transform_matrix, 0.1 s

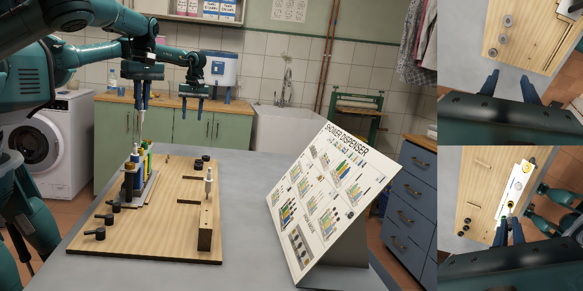R 410 -6 261, 0 0 -100, -81 -59 0, 11. L 541 314 182, 0 -1 -100, -100 -8 0, 47. Base. Camera 590 -981 426, 5 96 -26, 99 -2 10
right matrix: 0.590 -0.808 0.003 0.410 -0.808 -0.590 0.004 -0.006 -0.002 -0.005 -1.000 0.261; gripper: 0.011
left matrix: 0.078 -0.997 0.003 0.541 -0.997 -0.078 -0.007 0.314 0.007 -0.002 -1.000 0.182; gripper: 0.047
base: 0.000 0.000 0.000

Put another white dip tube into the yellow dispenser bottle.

right matrix: 0.590 -0.808 -0.005 0.411 -0.808 -0.590 0.000 -0.006 -0.003 0.004 -1.000 0.242; gripper: 0.000
